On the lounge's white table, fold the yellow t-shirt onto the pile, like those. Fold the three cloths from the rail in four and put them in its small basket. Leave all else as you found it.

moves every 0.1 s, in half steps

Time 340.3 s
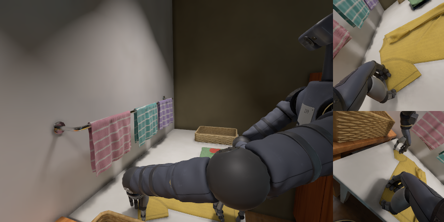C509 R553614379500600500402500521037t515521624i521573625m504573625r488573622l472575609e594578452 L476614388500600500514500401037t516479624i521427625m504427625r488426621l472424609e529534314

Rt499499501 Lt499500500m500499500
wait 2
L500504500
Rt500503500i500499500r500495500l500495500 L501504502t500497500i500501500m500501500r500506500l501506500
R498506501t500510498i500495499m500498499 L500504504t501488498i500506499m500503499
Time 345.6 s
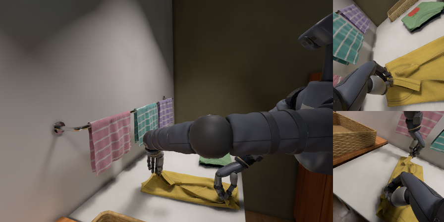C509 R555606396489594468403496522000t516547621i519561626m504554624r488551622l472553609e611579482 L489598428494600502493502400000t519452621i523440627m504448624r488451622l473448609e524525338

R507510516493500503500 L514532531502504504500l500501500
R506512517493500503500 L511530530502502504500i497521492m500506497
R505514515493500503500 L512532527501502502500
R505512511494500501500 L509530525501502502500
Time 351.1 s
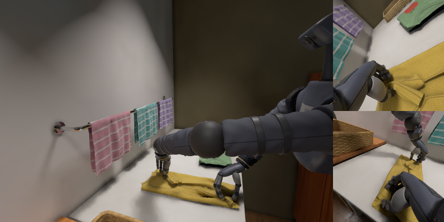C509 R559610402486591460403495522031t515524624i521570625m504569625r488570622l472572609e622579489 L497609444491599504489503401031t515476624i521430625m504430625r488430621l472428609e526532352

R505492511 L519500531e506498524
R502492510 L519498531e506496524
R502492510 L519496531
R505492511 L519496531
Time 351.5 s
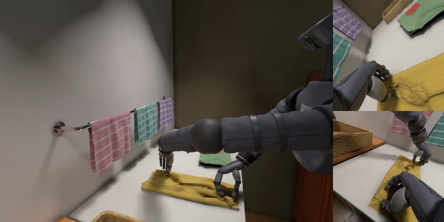C509 R560608404486591460403495522031t515524624i521570625m504569625r488570622l472572609e623578491 L501609451491599504489503401031t515476624i521430625m504430625r488430621l472428609e527532357

R505486515e503486516 L514492526
R505480520e503482521 L510488522
R504476523e505480522 L502480514
R505476522e506482519 L498472510
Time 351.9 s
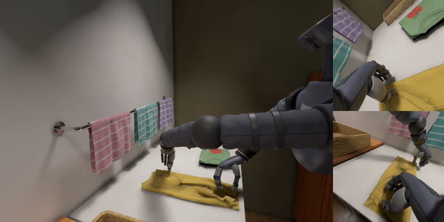C509 R561604409486591460403494522031t515524624i521570625m504569625r488570622l472572609e624575495 L502605455490599504489503401031t515476624i521430625m504430625r488430621l472428609e528530361

R505478520e506484517 L492470506
R502482514e504486514 L493472503
R500486511 L493478503
R501490508 L495484502
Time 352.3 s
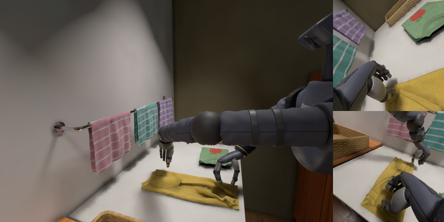C509 R561600412486591460403495522031t515524624i521570625m504569625r488570622l472572609e625572498 L500600456490599504489503401031t515476624i521430625m504430625r488430621l472428609e528527361

hold
hold
hold
R500494500 L500496500
R500482500e500482500 L500482500e501480502
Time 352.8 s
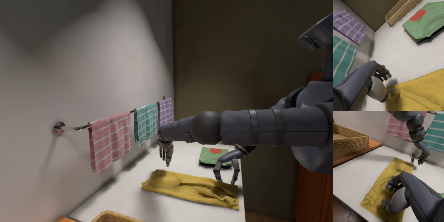C509 R561599412486591460403495522031t515524624i521570625m504569625r488570622l472572609e625571499 L500599456490599504489503401031t515476624i521430625m504430625r488430621l472428609e528527361

R500466500e500464500 L500464500e501462502
R500456500e500456500 L500454500e500454500
R502460499e500460500 L502460499e500460500
R500472500e502470499 L500472500e500470500
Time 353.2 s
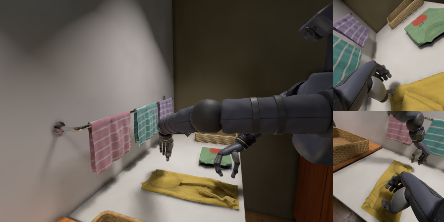C509 R561591412486591460403494522031t515524624i521570625m504569625r488570622l472572609e625563499 L500591456490599504489503401031t515476624i521430625m504430625r488430621l472428609e528519362

Re502486499 Le500488500
hold
hold
hold
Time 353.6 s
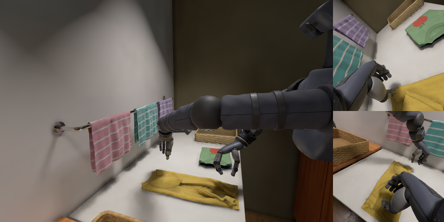C509 R561590412486591460403495522031t515524624i521570625m504569625r488570622l472572609e625561499 L500590456490599504489503401031t515476624i521430625m504430625r488430621l472428609e528517362

hold
R495504489504500498500 L494496483500496500500
R489508476509500496500 L487494466499492498500
R483514464515500495500 L477490445499488498500
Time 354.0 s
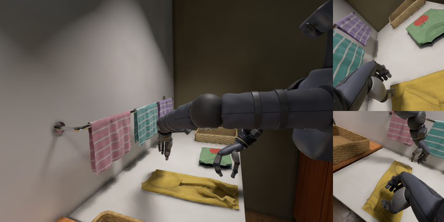C509 R559592408488593466403495522031t515524624i521570625m504569625r488570622l472572609e619564493 L498589450491600503494502400031t515476624i521430625m504430625r488430621l472428609e526515355

R479520454519500494500 L473488431498486496500
R479522453521500493500e431512435 L473488422500484496500
R479522454523500492500e433506434 L476488423499484494500
R481522458525500491500e439504433 L478490422499482494500
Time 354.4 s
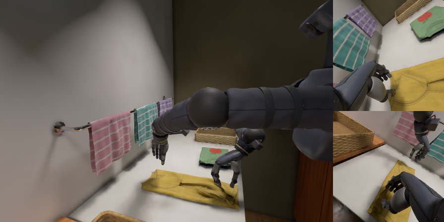C509 R556596400493598480402497521031t515524624i521570625m504569625r488570622l472572609e608565483 L493586435494600502505502400031t515476624i521430625m504430625r488430621l472428609e525511344

R484522459523500492500e445502433 L480490421498482495500e498470437
R485522463521500493500 L482492421498480495500e501470438
R485524467521500493500 L484492422499480494500e504470437
R486526469519500494500 L486494421499480494500e505478438
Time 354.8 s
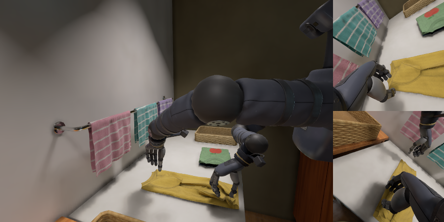C509 R552602392499600497402499521031t515524624i521570625m504569625r488570622l472572609e597566466 L490585416498600501521501402031t515476624i521430625m504430625r488430621l472428609e525504327

R486528469516500493500 L488496420498478495500t500501500m500499500r500499500l500499500
R487528471515500493500 L494500419498478496500e511488433
R491526475515500495500 L500500419499478498500t500502500i500499500m500499500r500499500l500498500e516494425
R495522485514500496500 L507502418500478500500t500501500m500499500r500499500e519506421
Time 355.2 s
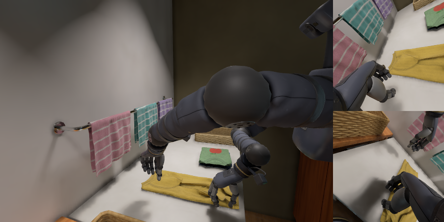C509 R550607388503600507402501521031t515524624i521570625m504569625r488570622l472572609e594566458 L489585401500600500535500406033t515477624i521430625m504429625r488429622l472426609e528502316

R498518495509500496500 L512502420500478500500t500502500i500498500m500499500r500499500e525512419
R500516500504500498500 L519506421499478498500t500501500m500499500r500499500l500499500e529520419
R501514502 L523504426500478500500t500502500m500499500r500499500l500499500e533514423
R501510502 L525506434500478500500t500501500i500499500m500499500r500499500e535506431
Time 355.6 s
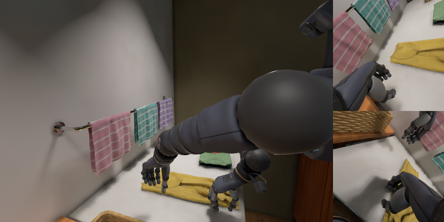C509 R550611387504599510402502521031t515524624i521570625m504569625r488570622l472572609e594566456 L494586384500600501550501414036t515479624i521428625m504428625r488427622l472425609e534505298

R502508504 L526508442500482500500m500499500r500499500l500499500
R502502505 L522506457497486499500
R502500505 L517506470497490499500
R504500509 L516504486500494500500
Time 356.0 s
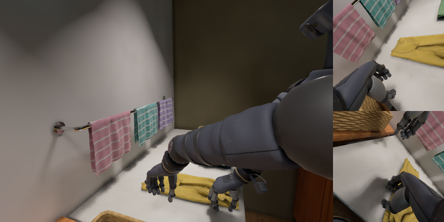C509 R551611388504599510402502521031t515524624i521570625m504569625r488570622l472572609e594567457 L498587376500600500559500419037t515479624i521427625m504427625r488427622l472425609e540506289

R507500515 L515504495
R510500522 L520504500500498500500
R514500526 L524504500501498502500
R516500530 L526504499501498502500
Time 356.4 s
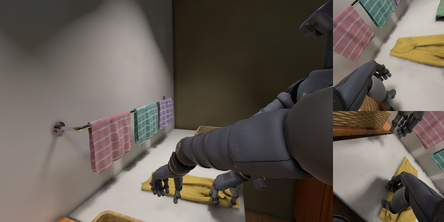C509 R553611393504599510402502521031t515524624i521570625m504569625r488570622l472572609e596567461 L503588376499600501560501420037t515479624i521427625m504427625r488427622l472425609e541508286

R516500530 L526504499503498501500
R514500531e512492532 L527506501503496501500
R514500531 L527506501
R514500531 L528504503503498501500
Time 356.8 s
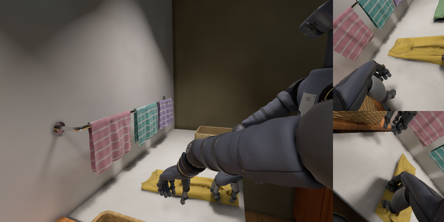C509 R556611400504599510402501521031t515524624i521570625m504569625r488570622l472572609e598566468 L508589376498600502562503421037t515479624i521427625m504427625r488427622l472425609e543509284

R516500530 L528506503503498501500
R516500530 L527506501501496502500
R516500530 L527506501501496502500
R516502530 L526506504
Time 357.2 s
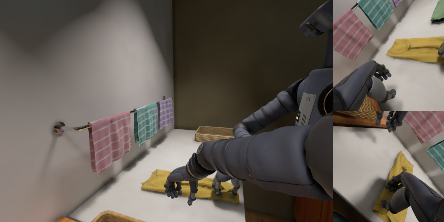C509 R559611406504599510402501521031t515524624i521570625m504569625r488571622l472572609e602566474 L514590376497600503563505423037t515479624i521427625m504427625r488427622l472425609e544512283

R516502530 L526506504503498501500
R514502531e514492531 L528506505503498501500
R514500531m500501500e514490531 L528506505503498501500
R516498530498498501500e519490533 L529506506501498502500
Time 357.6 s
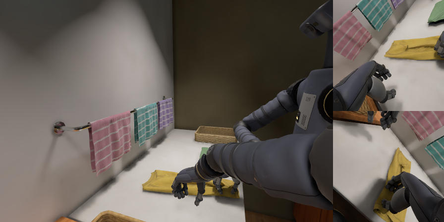C509 R563612414503600509402501521031t515524624i521570625m504570625r488571622l472572609e607564483 L520592377495600505565507424037t515479624i521427625m504427625r488427622l472425609e545514282

R516498530496496502500t500499500i500501500r500501500l500501500e525490535 L531508506501498502500
R515496528495494502500e526486539 L534510507500498500500
R516492526494490501500m500501500l500502500 L534508507
R515490524494490501500i500501500 L533508509
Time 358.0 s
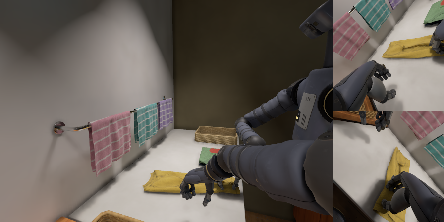C509 R565610418502600506401501515033t515523624i521571625m504571625r488571622l472573609e611562489 L527593379495600505565507425037t515479624i521427625m504427625r488427622l472425609e545516283

R513488523492490501500t500499500i500501500m500501500r500501500 L531508510
R511488519492490501500 L531510510
R512488517493490503500 L531510510
R512488512495488504500 L532510512
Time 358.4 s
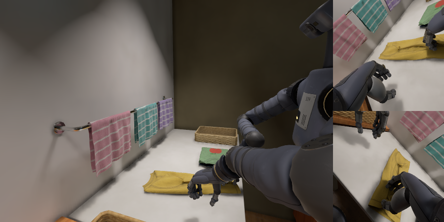C509 R568608422500600501400500508034t515522624i521572625m504572625r488572622l472574609e617558497 L533595381495600505565507425037t515479624i521427625m504427625r488427622l472425609e543519285

R511490510497488503500t500499500i500501500m500501500r500501500l501501500 L531508510
R510492508499488503500 L529508511
R509494509500486504500t500499500 L530510513e486510522
R508492507500486504500 L530510513
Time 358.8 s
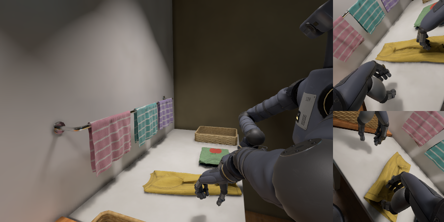C509 R570606424497600500400497498036t515522624i521572625m504572625r488573622l473575609e621555502 L539597384495600505565507425037t515479624i521427625m504427625r488427622l472425609e541522288

R508492507500488504500 L530510513
R508494503500490504500 L528508514
R507496501500490504500t500499500m500501500l500501500 L525506511
R505498502499492503500 L517506508
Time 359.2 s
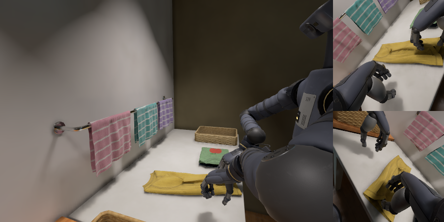C509 R571605425494600499401494490036t515521624i521572625m504573625r488573622l473575609e624553505 L545599386495600505565507425037t515479624i521427625m504427625r488427622l472425609e538525293

R501498502501494502500 L511504506
L506502504
hold
hold
hold
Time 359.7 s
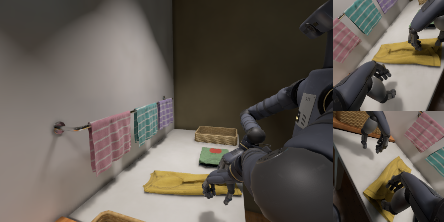C509 R571605425493600500401493488037t514521624i521572625m504573625r488573622l473576609e625552505 L546599387495600505565507425037t515479624i521427625m504427625r488427622l472425609e538526294

R503500507 L509502509502498499500
R505500515498498501500e514482516 L521504521502496499500
R506500524496494500500 L534506535502492499500
R508500532496494500500 L542506545501490497500
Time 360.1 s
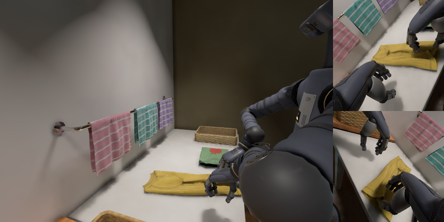C509 R572605428493600498401493486037t515521624i521572625m504573625r488573622l473576609e628549508 L550600391496600506568507427037t515479624i521427625m504427625r488427622l472425609e535530300

R509502533497494499500 L546506547503490497500e481542579
R509502533497492499500i500501500r500501500 L546506547504488498500t500501500e484544582
R508500532496492500500 L546508547504486498500e494550584
R508500532496492500500 L546508547503486497500e502552582
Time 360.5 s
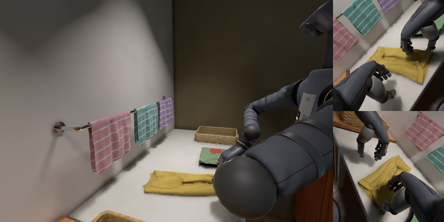C509 R573605435494600495402493481037t515521624i521573625m504573625r488574622l473576609e636543513 L559602402497600508574508433037t515480624i521427625m504427625r488427622l472425609e532540317

R509504529495490498500 L546510547503484497500e509554582
R508506527495488498500 L543512546503482497500e516554578
R504506518496492500500 L539514542504486498500e520548568
R501506508497494499500 L531518534502490499500e518538553
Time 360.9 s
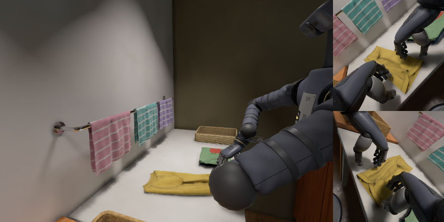C509 R575606440495599491404493475037t515521624i521573625m504573625r488574622l473576609e642538517 L568604412498599510582507443038t515480624i521427625m504427625r488427622l472425609e535551333

R500508500 L522518523502496499500
R499510498 L511516515
R499512498 L505516506
R500512500 L501514502
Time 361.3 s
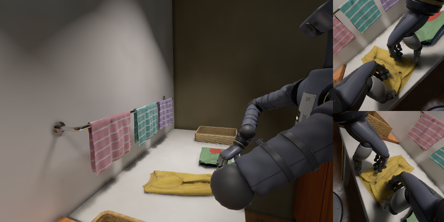C509 R575608440496599491404493473037t515521624i521573625m504573625r488574622l473576609e642539517 L571608416498599511583507444038t515480624i521427625m504427625r488427622l472425609e537555338

R500516500 L500516500
R502522499 L500520500
R500522500 L500522500
R500518500 L502520499
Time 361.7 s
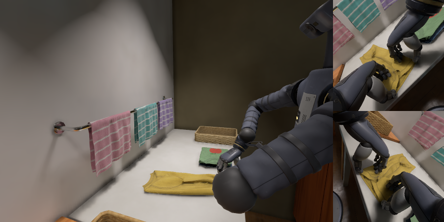C509 R575612440496599491404493473037t515521624i521573625m504573625r488574622l473576609e642541516 L571612416498599511583507444038t515480624i521427625m504427625r488427622l472425609e538557337

R500514500 L499516498
R500510500 L499510498m500499500
Li500499500
Rt501499501 L500508500e498498505
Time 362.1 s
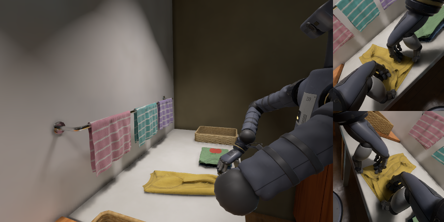C509 R575614440495599491404493473037t514521624i521573625m504573625r488574622l473576609e642542515 L572613416498599511582508444037t515480624i521427625m504427625r488427622l472425609e539558337

hold
hold
Rt501501500i500498500m500498500r500498500l500498500 L497506499r500502500l500502500
R498506501t501508499i499496500r500494500l500495500 Lt501492499i500504500m500502500r500505500l500505500
R496506502t502519495i499490498m500495499 L496504500t502481496i500510498m500505499
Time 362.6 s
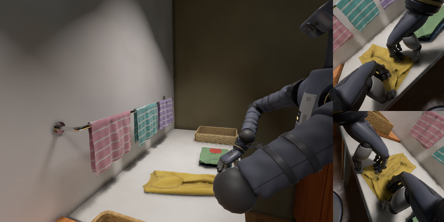C509 R575613440496599491404493473035t514522624i521572625m504572625r488572622l473574610e642542515 L572613416498599511582508444037t515479624i521427625m504427625r488429622l472427609e538557338

Rt503530491i499485496m500492498l500496500 L494504501t503470491i500515496m500508498
R496504502t503526491i500486496m500491498r500497500l500496500 L496504500t503474491i499515496m500509498r500503500l500503500
Ri500490498m500492499r500496500l500496500 L497504499t502483493i499511497m500508499r500504500l500504500
R498502501t501510496i500490498m500494499r500495500l500495500 L497502499t501489496i499510498m500507499r500505500l500505500
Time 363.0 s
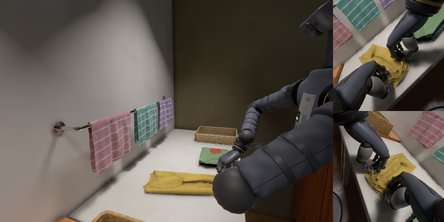C509 R574614440495599491404493473003t517546618i521562623m504564623r488566622l473568610e642542515 L571614416498599511582508444004t517455618i520438623m504435623r488434621l472431609e538557337

R497502503t501510496i500489497m500494499r500495500l500495500 Lt501489496i500511498r500504500l500505500
R497502503t501511496i499488497m500494499r500496500l500495500 L497502499t501488495i500512497m501506499r500504500l500504500
Rt501512495i499487496m501494499r500496500 Lt502486494i500513496m501506499r500504500l500504500
R496502502t501513495m501494499l500497500 L497504499i499513496m500506499r500504500l501504500
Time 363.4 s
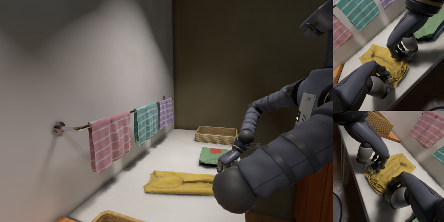C509 R573614440495599491404493473001t517546619i520562624m504562624r488561622l472563610e642542515 L570614416498599511582508444002t517456620i521439624m504439623r488439621l472437609e538557337

Rt501514494i500486495m500493498r500497500 L496504500i499514496m500506499
Ri500485495m500493498r500497500l500498500 Lt501484493m500506499r500502500
R496504502t501515493m500493498l500498500 L496504500i500515495m500506499r500502500l500502500
Ri499484495r500497499 L495504498t502482492m500506498r500502500l500502500
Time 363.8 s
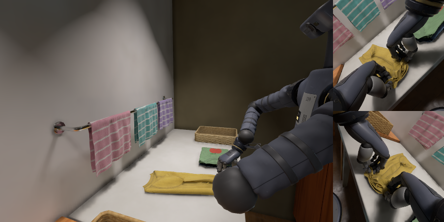C509 R573614440495599491404493473001t517546620i521562625m504561624r488558622l472560610e641542515 L570613416498599511582508444001t517456620i521439625m504441624r488442621l473440609e538556337

R497504503t501516493m500493498l500498500 Li499516494m500506498r500502500l500502500
R497504503i499484494m500493497 Li499516494m501506498r500502500
Ri499483494m500492497 L497504499t501482491l500501500
Rt502517492r500498500l500499500 Ll500501500
Rm501492497 Li499517494m500507498
Rt502518492m501492497l500499500
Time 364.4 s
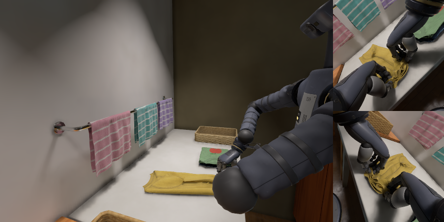C509 R573614440495599491404493473000t517545620i520562626m504560625r488555621l472557610e641542515 L569613416498599511582508444000t517456621i522439625m504442624r488444621l473443609e537556337

Ri500482493 Lt501481491r500501500
R497502503m500491497r500499500l500499500 L497504499i498517494l500501500
R491496504t502518491 L491496500t501480491
R485486505 L483486501i499518493m500507497r500501500
R476474504t502519491i500481493m501491496r500499500l500499500 L475474503r500501500l500501500
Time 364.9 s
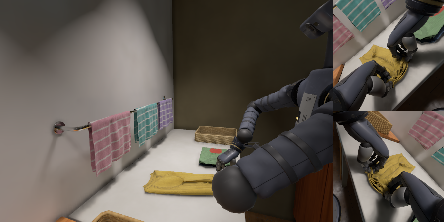C509 R571612441496599491404493473000t517546621i521561626m503558625r488554621l472557610e640541515 L568612416498599511582507444000t517456621i520439626m504442625r488445621l473444609e537555336

R469462505 L469464503t502479490m500508497
R466458507i499481493r500499500e474470505 L464460503i498519493r500501500l500501500e480462489
R465460505m501494498r500499500l500499500e473472503 L464460503r500501500l500501500
R463462506t501518491r500499500e475474503 L462460504i498520493m501507497l500501500
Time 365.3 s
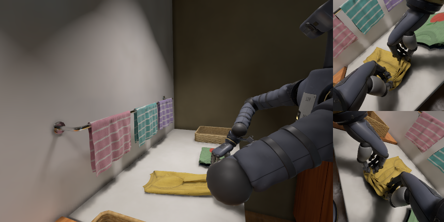C509 R564604442496599491404493473000t517547620i522561626m504556624r488553622l472556610e635536516 L560604417498599511583507444000t517456622i521439626m503444624r488447622l472445609e533548334

R464462508i498480493r500499500e477474502 L462462504t502478489r500501500l500501500
R463462506t502519490m500493497r500499500l500499500e477476502 L463462506m501507497r500501500l500501500
R463462506e476476500 L462462504i499520492l500501500
R461464507t502520490r500499500l501499500e476474500 L462462504r500501500
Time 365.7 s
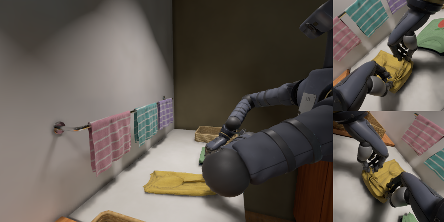C509 R556596443496599491404493473000t517547621i523560626m504555624r488552622l472554610e630530516 L552596418498599511583507444000t517456622i520439626m504444625r488448622l472446609e530541331

R461464507i497480492e478474501 L460464505
R463464506l500499500e477476497 L460464505
R463462506m501493497r500499500e477474497 L460462505
R463462506 L462462504i501521492
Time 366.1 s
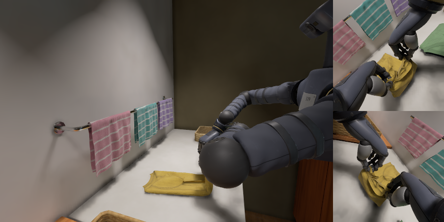C509 R547587444496599491404493473000t516547621i520561626m503555624r488551622l472553610e623523515 L543587419498599511582507444000t517456622i519439626m504444625r488448622l472446609e528532327

R461462507i500479492 L463464506
R461464507 L462464504
R460466505 L460464505m501507497
R459468506 L459468506l500501500
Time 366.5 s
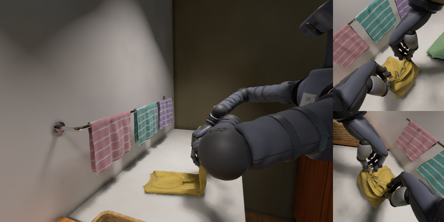C509 R540581445496599491404494473000t517547621i522560627m504555625r488551622l472553610e620520514 L536580419498599511582507444000t519456622i524440626m504445624r488448622l472446609e527528325

R457470506 L455472507
R453480508 L452480506
R451490507 L451488507r500501500e498482490
R451504507 L451504507
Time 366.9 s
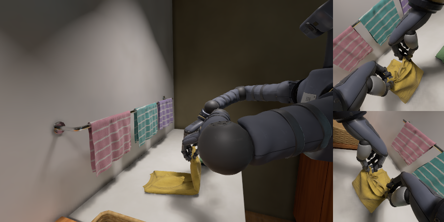C509 R530576447496600491404494473000t517547621i522560627m504555625r488551622l472553610e614517512 L526576421498599511582507444000t519456622i524440626m505445625r488449622l472447609e526524323

R451514507e471498485 L450514505
R455524507 L452524506
R458528508 L454528505
R459532507 L459532506
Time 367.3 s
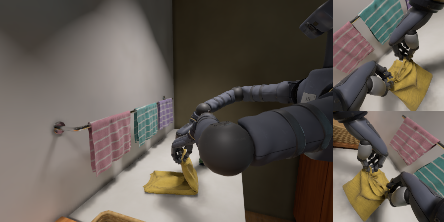C509 R520580448496600491404494473000t517547621i522560627m504555625r488551622l472553610e607519508 L515580422499599510582507444000t519456622i524440626m505445625r488449622l472447609e527526323

R459534507 L460534505
R459534507 L461536507
R460536505 L460534505
R460536505501504497500 L461534507498500496500e499506513
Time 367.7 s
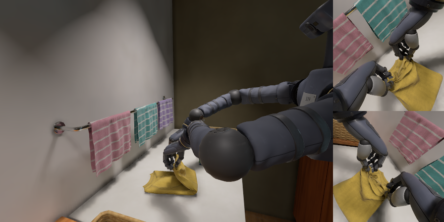C509 R511588449496599491404494473000t517547621i522560627m504555625r488551622l472553610e602523503 L507588423499599510582507444000t519456622i524440626m505445625r488449621l472447609e527529324

R460534505501506493500 L461534507496500495500e498502519
R459534507501504493500 L459534507495500494500e498504521
R461536507503504492500 L461536507495500494500e499508522
R461538507503506492500 L461538507495500494500t500477488e500508524
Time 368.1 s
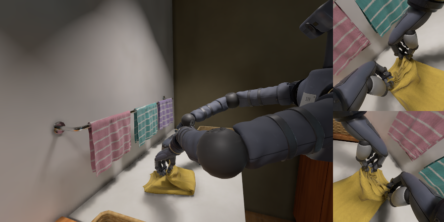C509 R502595451501600492403499476000t517547621i522560627m504555625r488551622l472553610e594526495 L498595424504600507583501444000t519456622i524440626m505445625r488449621l472447609e527530328

R463538506503506492500 L463538506495500494500
R467536504501504493500 L468536506497500493500
R473532503501504493500 L472532506498500495500
R480524505502504495500 L479524503497500497500
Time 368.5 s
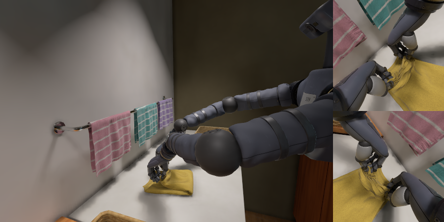C509 R496604451508599493402506480000t517547621i522560626m504555625r488551622l472553610e588531486 L491603425509600504582495444000t519456622i524440626m505445625r488449621l472447609e527532334

R486516502 L487516501
R494508501 L494508501499500498500
R498502501500500500500l501499500
hold
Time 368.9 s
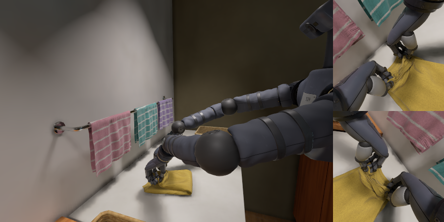C509 R494606452509599493402507481000t517547621i522560626m504555625r488551622l472553610e586533483 L489606425510599503582493444000t519456622i524440626m505445625r488449621l472447609e527533336

Lm500507497
hold
hold
Lt500476488
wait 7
Li496521492
hold
